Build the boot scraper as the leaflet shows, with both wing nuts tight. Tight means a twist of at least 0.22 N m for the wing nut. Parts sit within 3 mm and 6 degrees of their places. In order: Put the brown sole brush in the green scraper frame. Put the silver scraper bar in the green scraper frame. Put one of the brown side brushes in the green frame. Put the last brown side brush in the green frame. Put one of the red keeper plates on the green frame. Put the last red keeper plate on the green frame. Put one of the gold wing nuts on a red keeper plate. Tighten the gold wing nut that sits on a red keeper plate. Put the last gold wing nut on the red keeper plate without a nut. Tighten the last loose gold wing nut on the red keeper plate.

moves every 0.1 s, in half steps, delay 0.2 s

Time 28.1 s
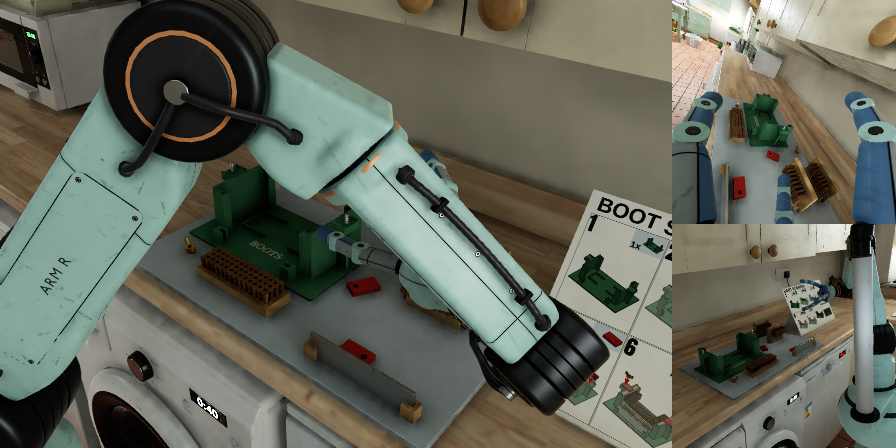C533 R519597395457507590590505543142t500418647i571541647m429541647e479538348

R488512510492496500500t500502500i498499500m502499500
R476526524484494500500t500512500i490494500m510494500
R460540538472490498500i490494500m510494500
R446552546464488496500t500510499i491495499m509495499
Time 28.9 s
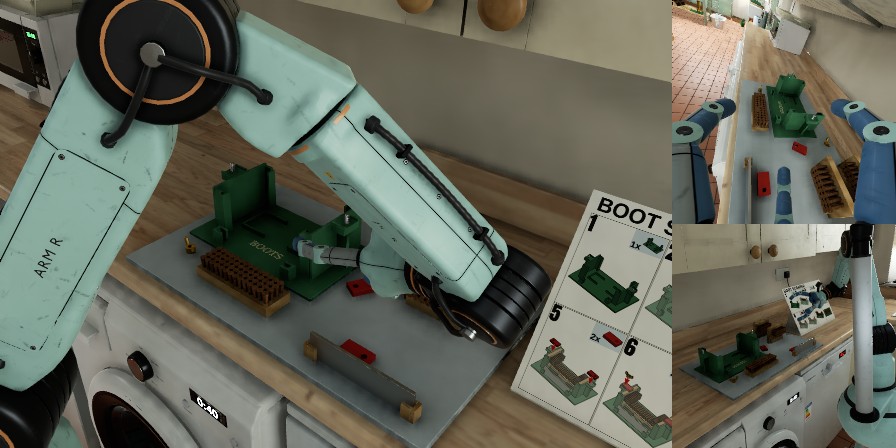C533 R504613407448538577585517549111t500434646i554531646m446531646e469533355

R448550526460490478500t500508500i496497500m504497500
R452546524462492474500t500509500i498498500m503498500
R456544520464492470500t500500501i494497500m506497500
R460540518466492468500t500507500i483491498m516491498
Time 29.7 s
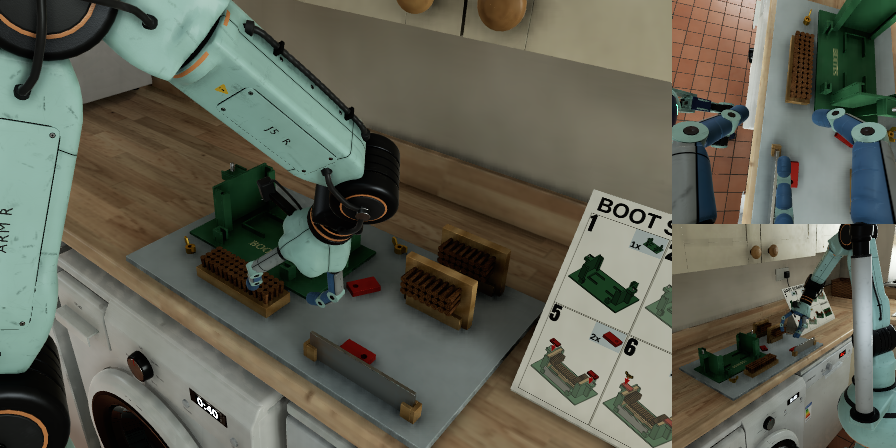C533 R486634416469588537585509552085t500447647i542525646m457525646e446525360

R472530540478490456500
R472528550482486456500t500501500
R464526570486482456500
R454524590492480458500
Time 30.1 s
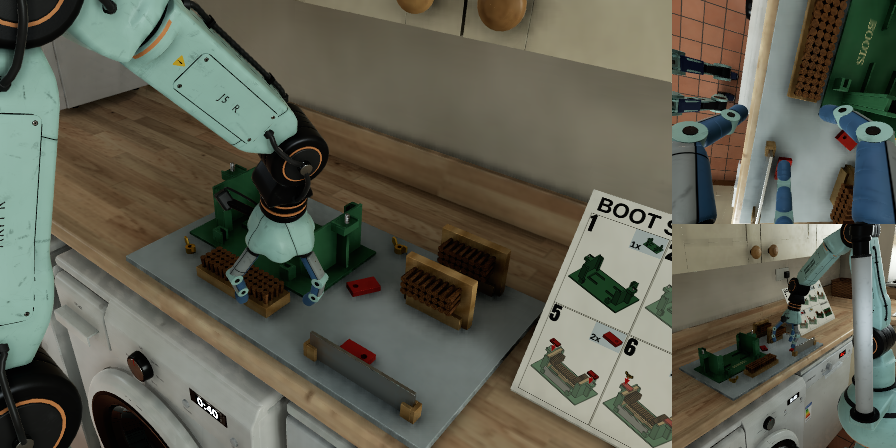C533 R481641425497598519580491559090t500447647i546526647m454526646e440524361

R446518598500478468500
R442514590504478480500
R452508566504482492500
R466504542504488500500
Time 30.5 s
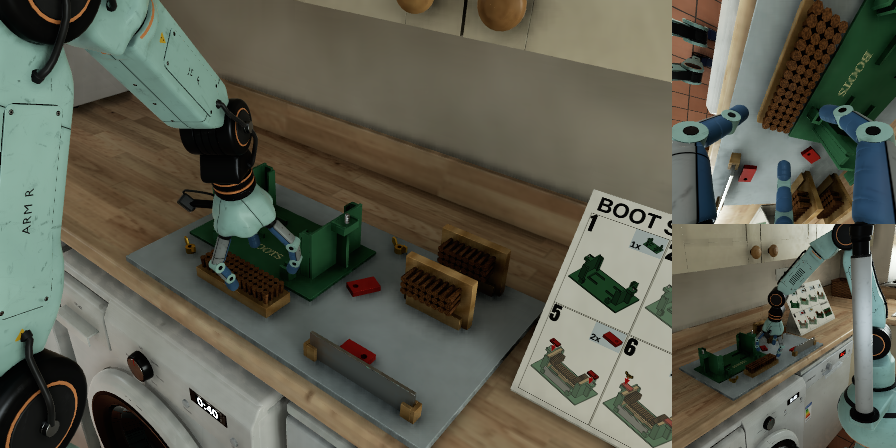C533 R472645443517597517567476570089t500447647i546526647m454527646e440526369

R484502520
hold
hold
hold
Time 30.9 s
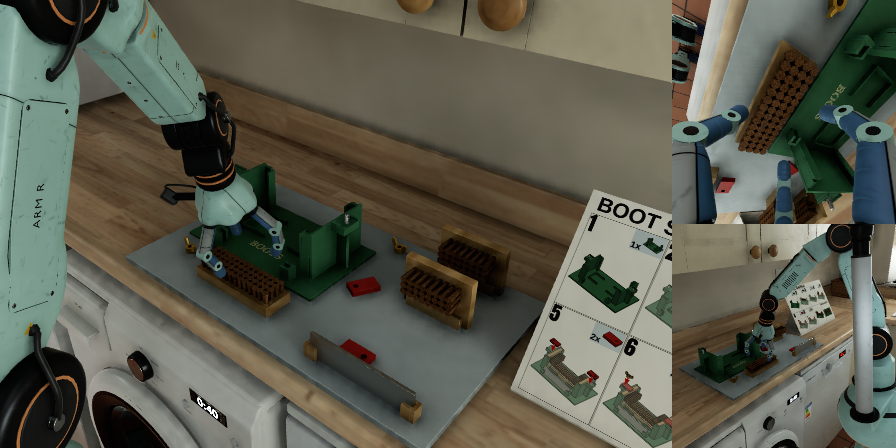C533 R466646451517596520562474574089t500447647i546526647m454527646e439527375

hold
hold
hold
R498514500500498500500
R498528502502496500500
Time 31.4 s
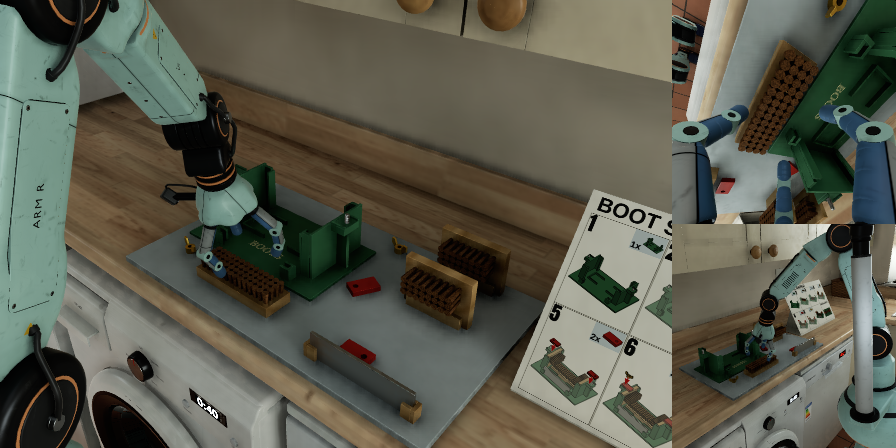C533 R466646451517596520562474574089t500447647i546526647m454527646e439527375

R500538502
R500544500
R500540500
R500532500
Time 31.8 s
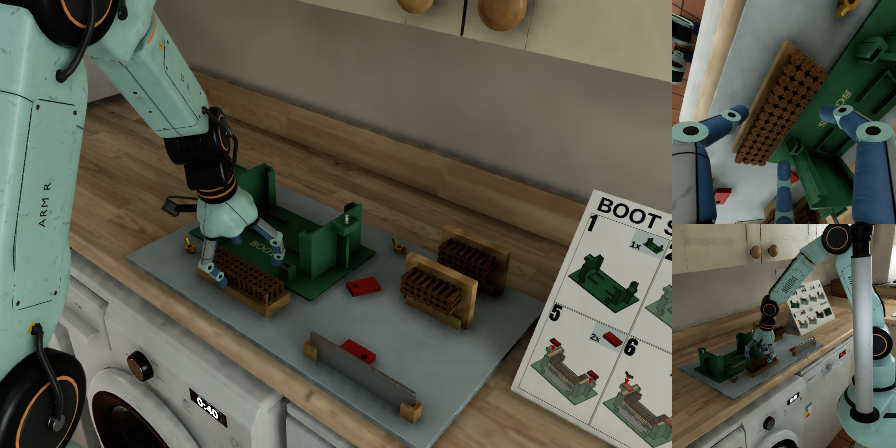C533 R466654451517596521561473575089t500447647i546526647m454527646e441530379

R500522500
R500512500
R500506500
hold
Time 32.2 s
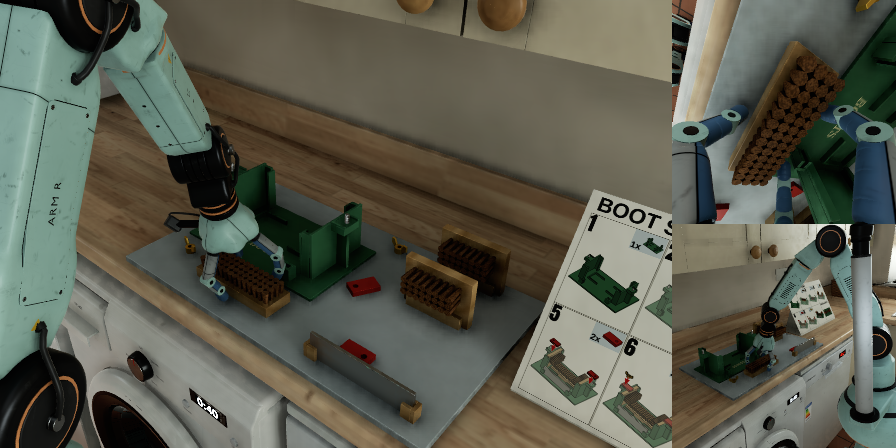C533 R466659452517596521560473575089t500447647i546526647m454526646e442531383

hold
Rt500499500
Rt500499500i492495500m508495500
Rt500518500
Rm507496500
hold
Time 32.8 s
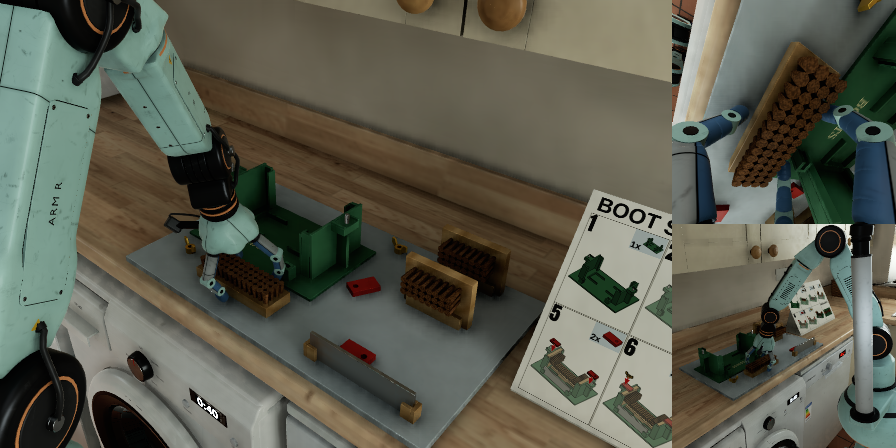C533 R465659451516596521560473575087t500448647i544525647m456526646e442531383

Rt500510499i496497499m503497500
Ri495494499m504494500
Ri494491499m506491500
Ri494489498m506488499
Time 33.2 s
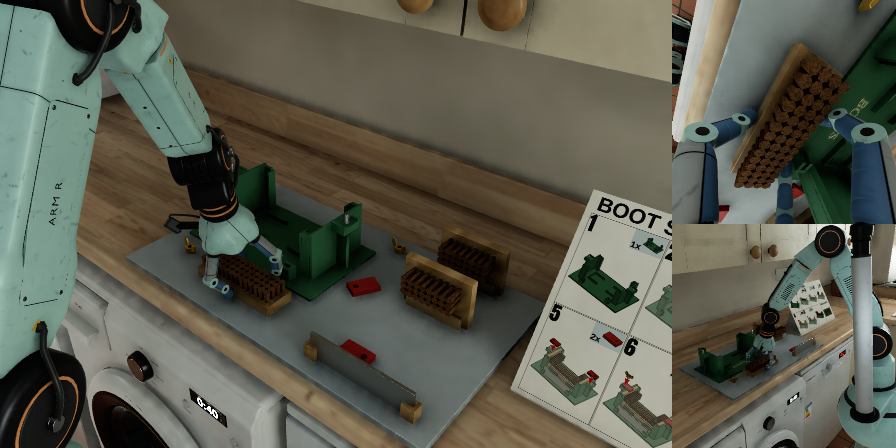C533 R465659451516596521561473575072t500459648i538525647m461525647e442532383

Ri493487498m507487499
Ri493486497m506486498
hold
hold
R500480500504498498500
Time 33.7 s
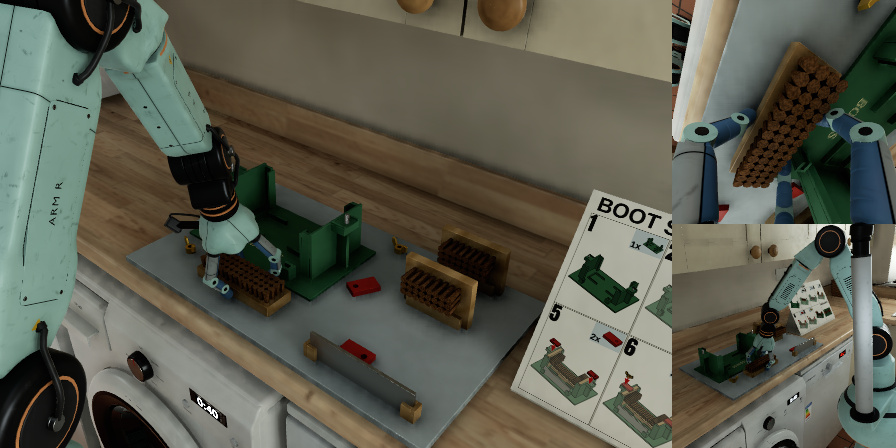C533 R466659452517596521560473575070t500456648i538521647m463522647e442531383

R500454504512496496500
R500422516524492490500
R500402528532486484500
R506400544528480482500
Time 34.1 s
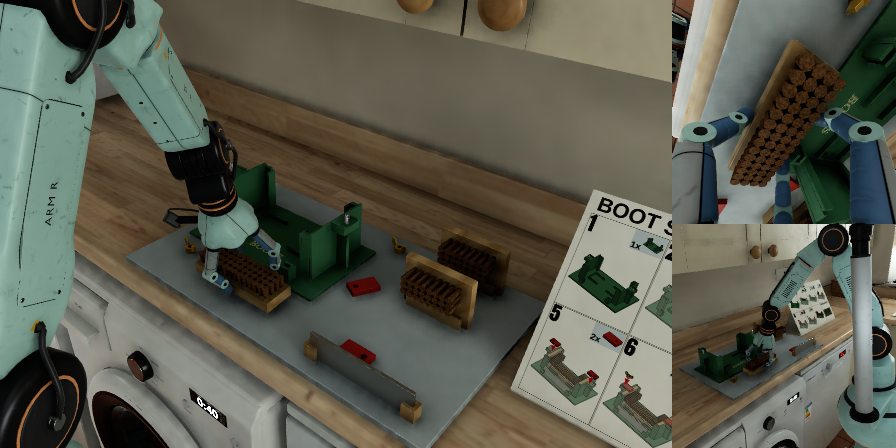C533 R466654452518595525559469575070t500454648i536519646m463519647e441529379

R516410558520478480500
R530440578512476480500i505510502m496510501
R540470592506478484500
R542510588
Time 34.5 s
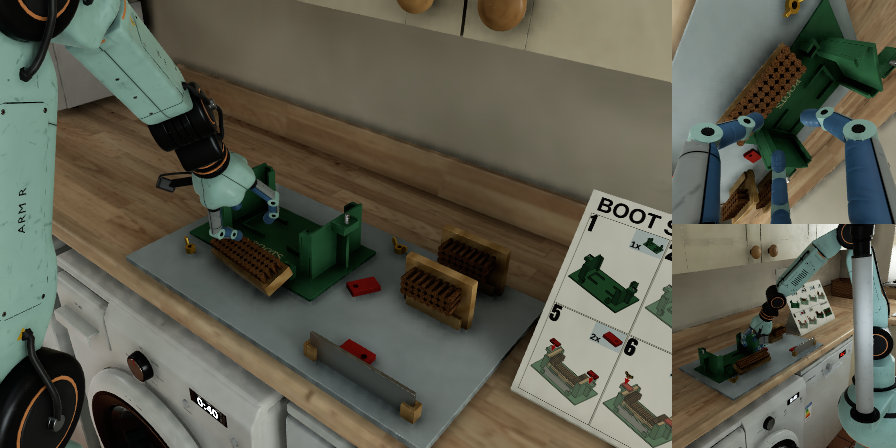C533 R468632464526584547540446574051t500467646i531510644m468510645e437525368

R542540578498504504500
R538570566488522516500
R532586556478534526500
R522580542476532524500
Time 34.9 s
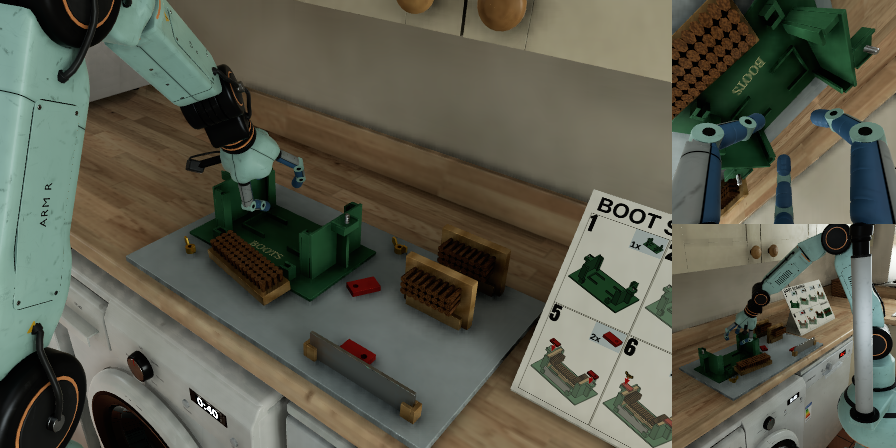C533 R476634480525584548534445576063t500467646i537521646m463521647e441530381

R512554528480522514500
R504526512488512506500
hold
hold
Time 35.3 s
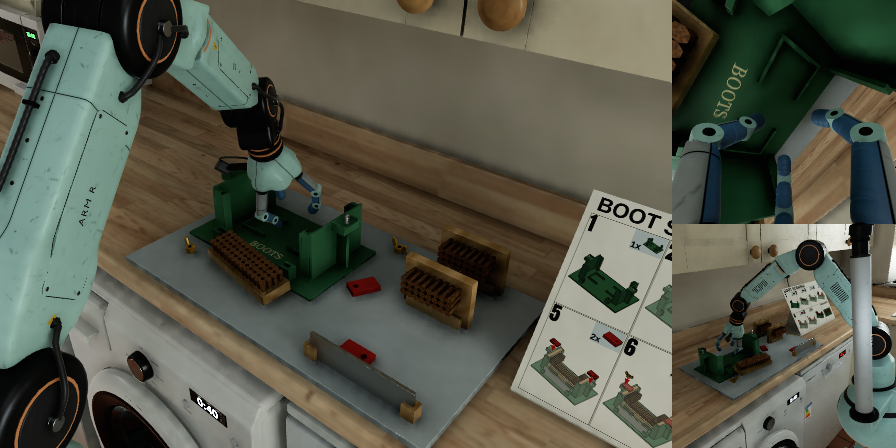C533 R482651489520594528559466573063t500467646i537522646m463522647e448545401

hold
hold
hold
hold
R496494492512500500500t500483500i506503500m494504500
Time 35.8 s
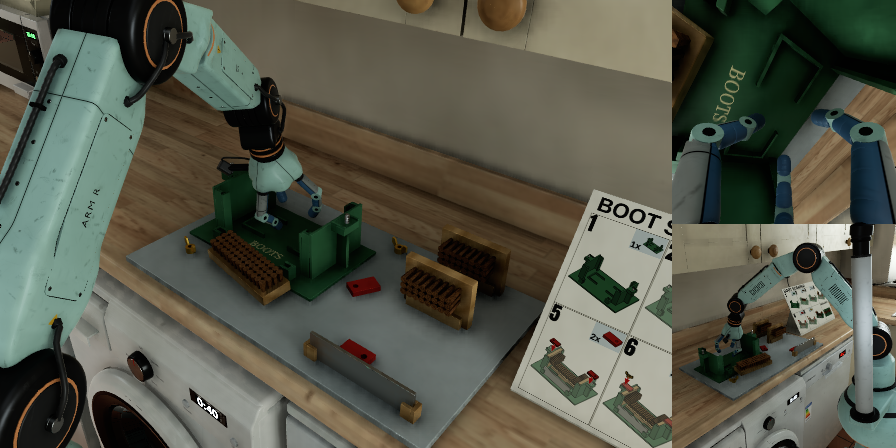C533 R481651489520594527559467573063t500467646i537522646m463522647e448545401

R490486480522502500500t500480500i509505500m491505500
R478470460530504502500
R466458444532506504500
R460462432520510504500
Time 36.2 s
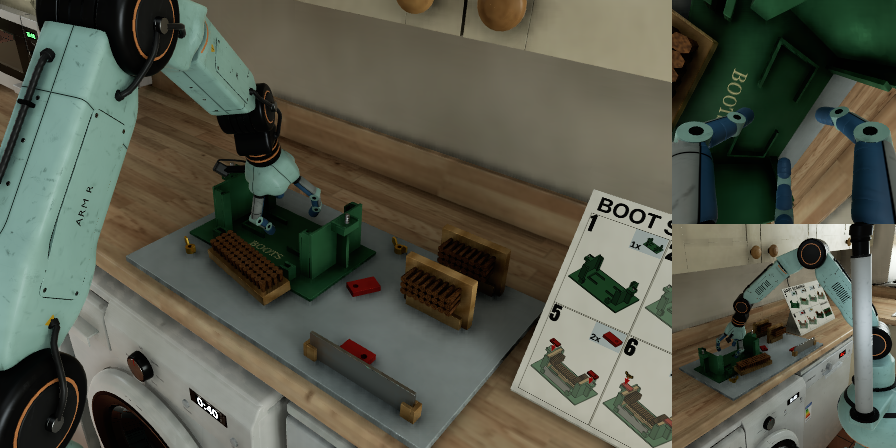C533 R480649486520591537560459569083t500451647i543525647m457525647e447541397

R456478426502512504500
R452498424488512500500
R454512424480514496500
R466516440476512494500
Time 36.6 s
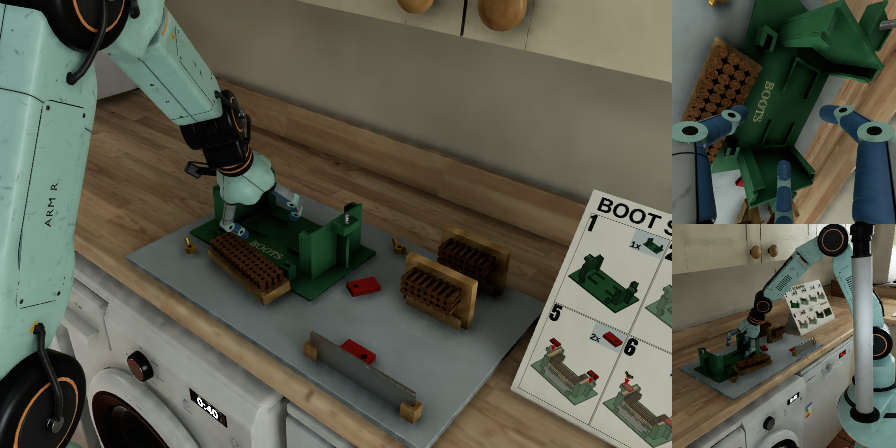C533 R469642470522587543566454559089t500447646i546527646m454526647e440529379

R478516462476510494500
R488510482484506498500
hold
R500500500498500500500
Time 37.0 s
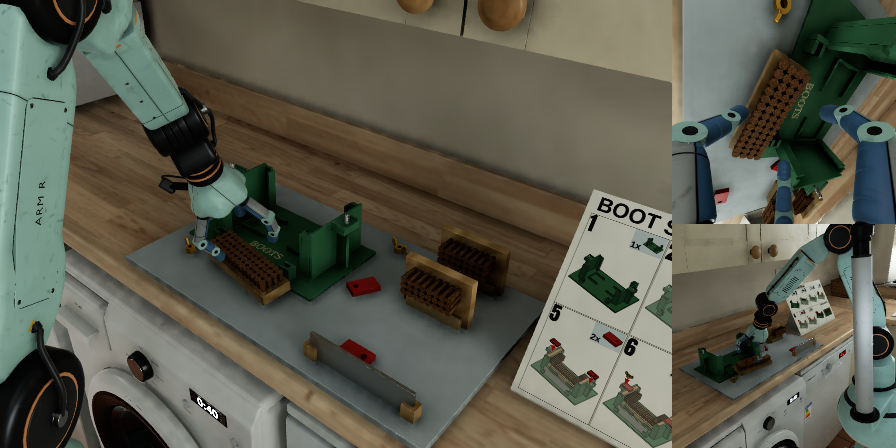C533 R464645460528592529569460560090t500447646i546527646m454526647e437528378

hold
hold
hold
hold
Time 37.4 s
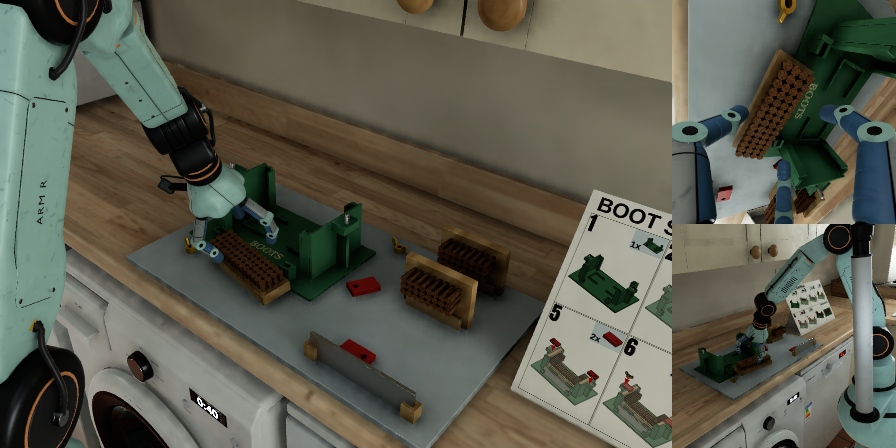C533 R464645460528592528569461561090t500447646i546527646m454526647e437528378

R502512504
R502524506498500500500
R504534508
R504540506
R504540504
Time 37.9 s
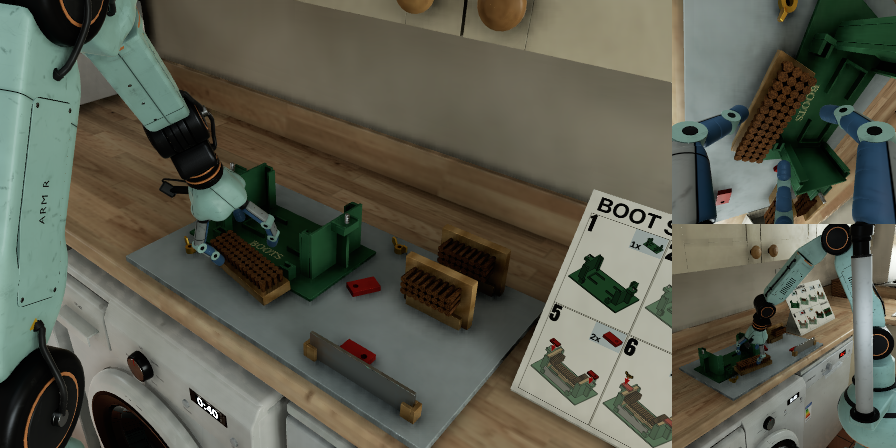C533 R464648461528592527569461561090t500447646i546527646m454526647e438530382

R502532502
R502522502
R500512502
hold
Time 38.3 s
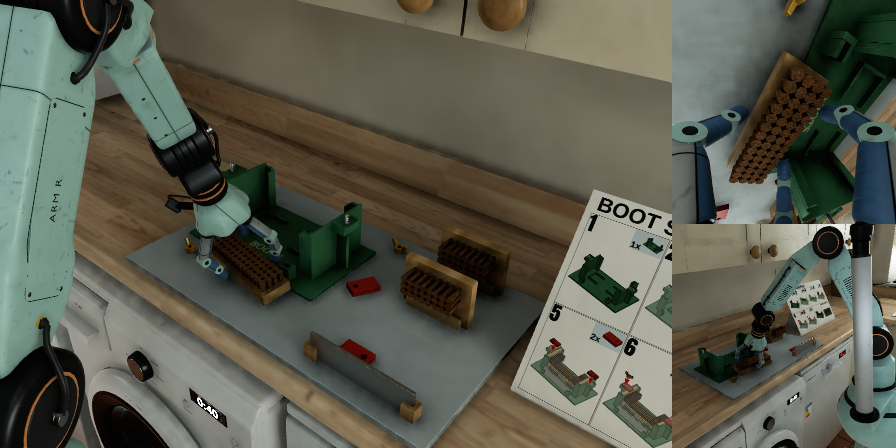C533 R465656462528592527569461561090t500447646i546527646m454526647e439533386

hold
hold
Rt500517500i491495500m508495500
hold
Ri493496500m507496500
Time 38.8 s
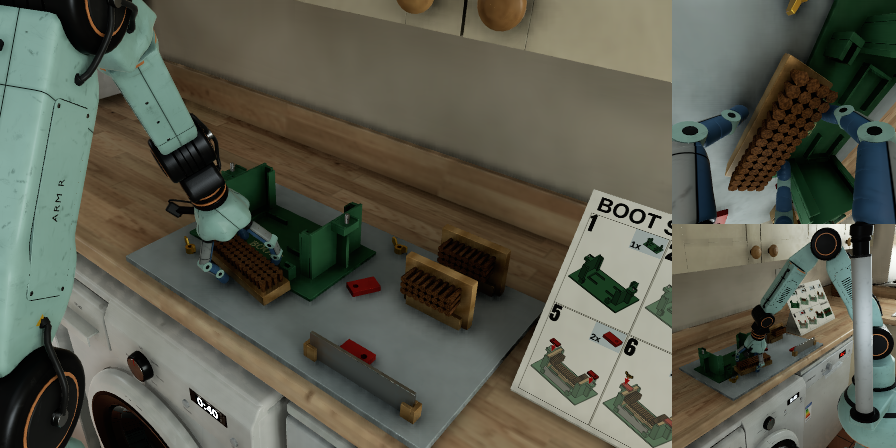C533 R465657462528592527569461561089t500448646i546526646m454526647e440533387

Rt500513499i495496500m505496500
Rt500518497i494493500m507494499
Rt500521496i492490500m508492499
Rt500523494i492487499m509488498
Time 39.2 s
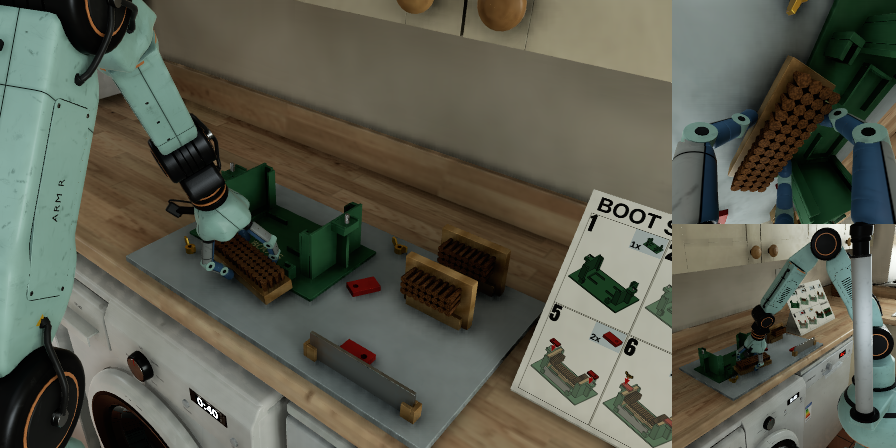C533 R465657462528592527569461561072t500460648i539525647m461525647e440533387

Rt500524493i492483498m509485498
Ri492482497m508482497
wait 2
R500486498502502500500
R498470500506504502500
R492450506516508508500
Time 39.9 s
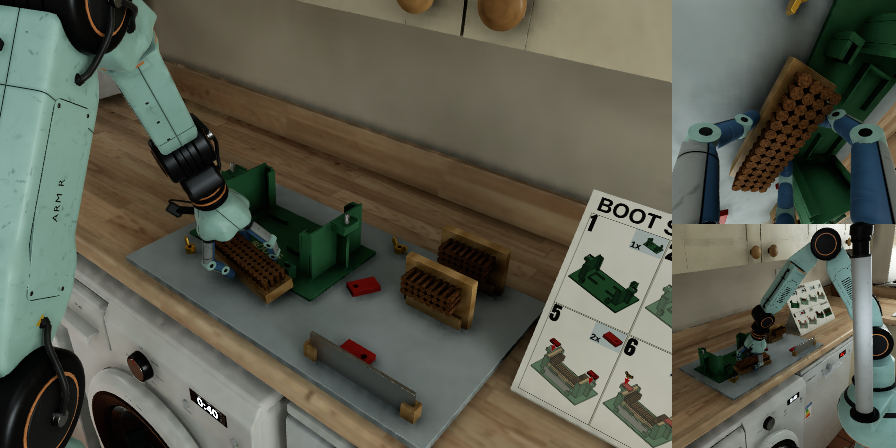C533 R465657462528592527569461561070t500461648i538525647m462525647e439533387

R492438516524512512500
R502430536528512518500
R516432558528508520500
R534448572524504514500
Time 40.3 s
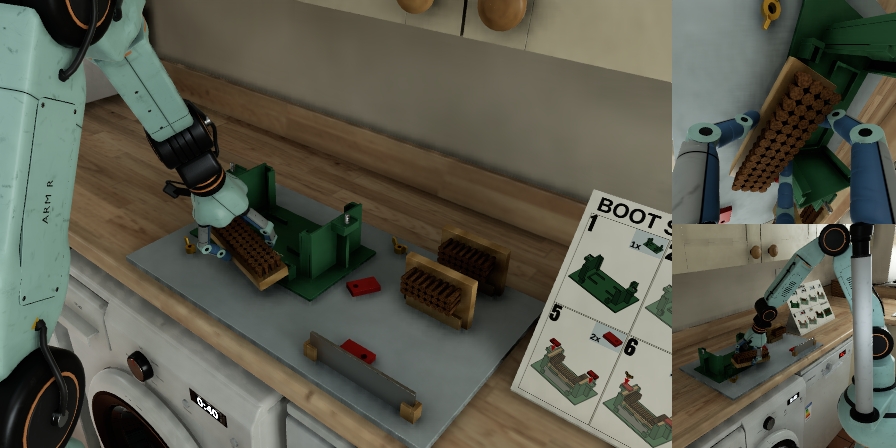C533 R463646465524590538576459550070t500461648i538525647m462525647e438528378

R544470572516498506500
R548498564506492498500
R546522554494484488500
R538544548476476482500
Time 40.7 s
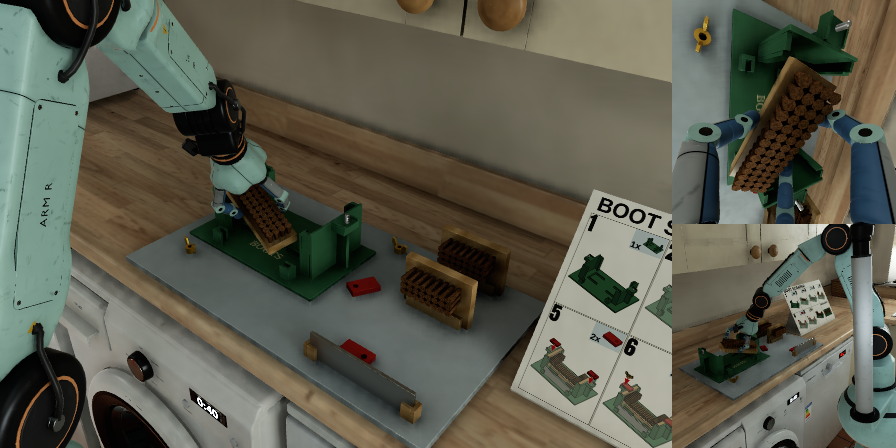C533 R470637478517585550580459543070t500461648i538525647m462525647e441530379

R528556544462470480500
R516552534462474484500
R508540522470480490500
R504520508484490494500
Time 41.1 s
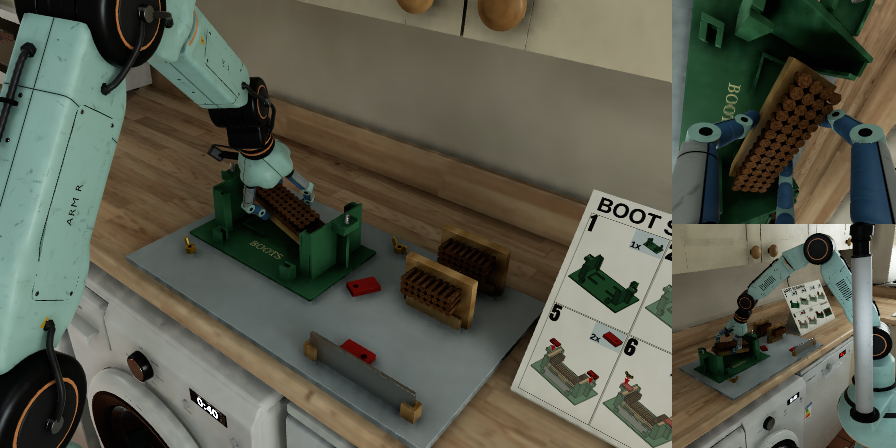C533 R479647489519592536565461565070t500461648i538525647m462525647e447542398

R502506500494498498500
hold
hold
hold
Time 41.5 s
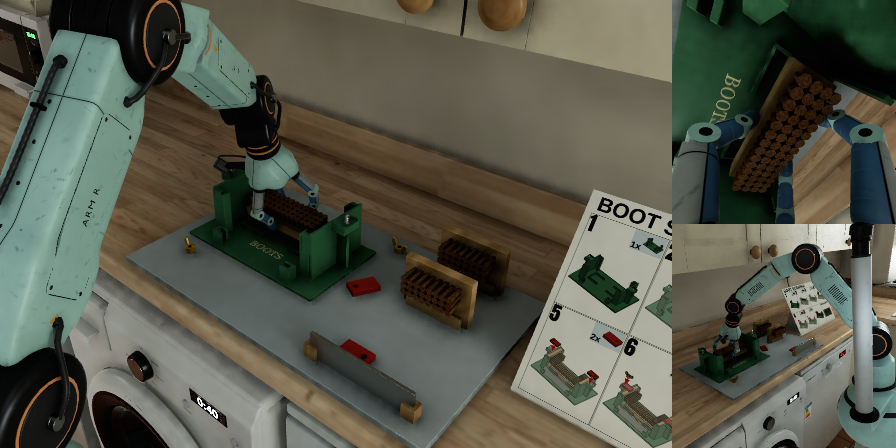C533 R480651491520594526559467573070t500461648i538525647m462525647e447545402

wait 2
R496502494502500500500
R492506490
R492508492
R496508498
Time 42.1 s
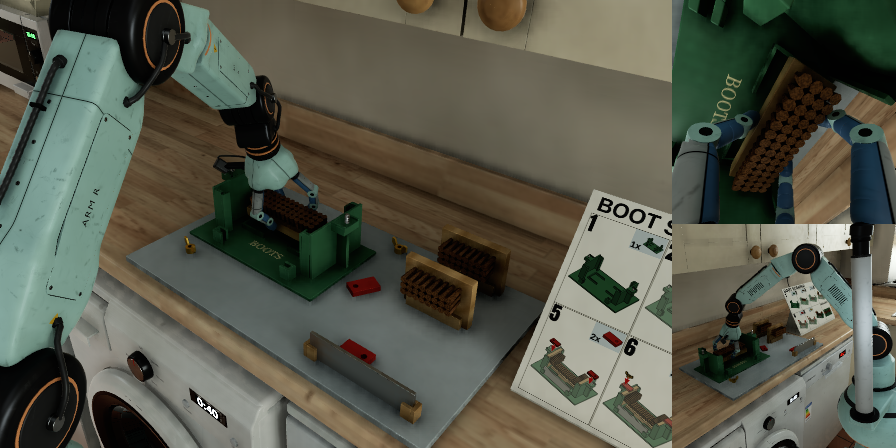C533 R479651490520594527560466573070t500461648i538525647m462525647e447545401

R500508500
R500508500
R502506498
R504502496
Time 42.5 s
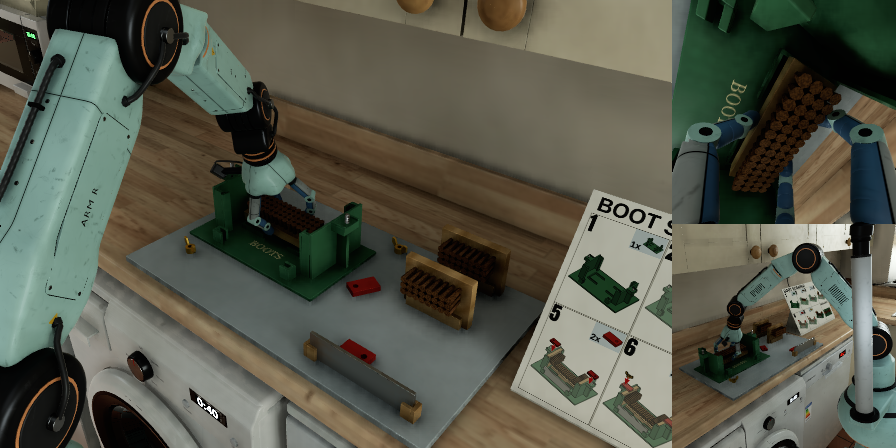C533 R478653489520594527560466573070t500461648i538525647m462525647e447545402

R502502496
R500504498
R498504498
R496504498498500498500
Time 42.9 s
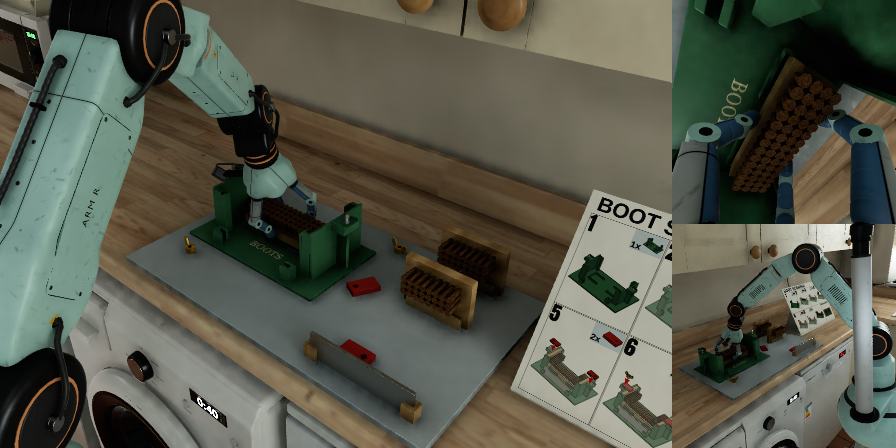C533 R479654489520594527560466573070t500461648i538525647m462525647e447545402

R498504500494500500500
R500506504490500504500
R504508506488500508500
R504508506488500510500
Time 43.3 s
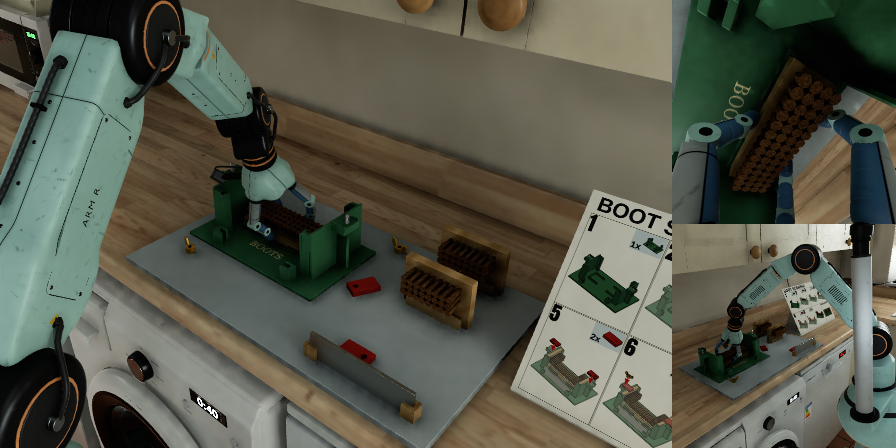C533 R478655489520595525560469574070t500461648i538525647m462525647e447547404

R502506504492500508500
R502502502496500504500
hold
hold
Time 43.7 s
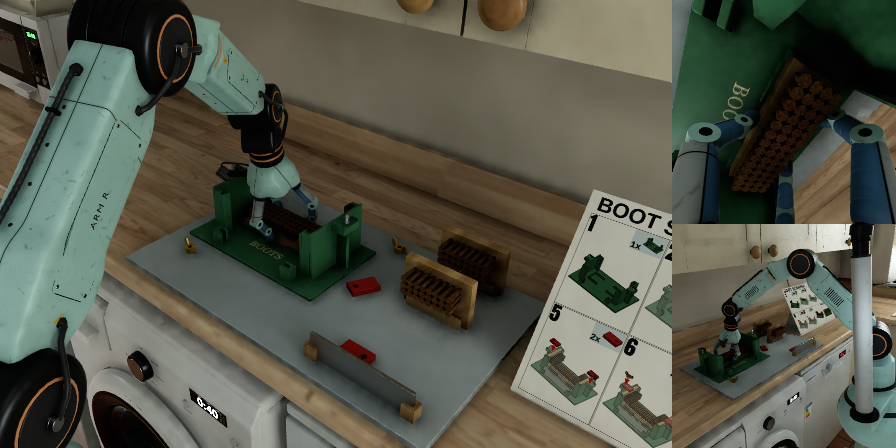C533 R479657489514597518561477576070t500461648i538525647m462525647e449550407

hold
Rt500502500i500498500m500498500
Rt500501500i499500500m500500501
Rt500498500i502501500m498501500
R500498500t500497500i504502500m496502500
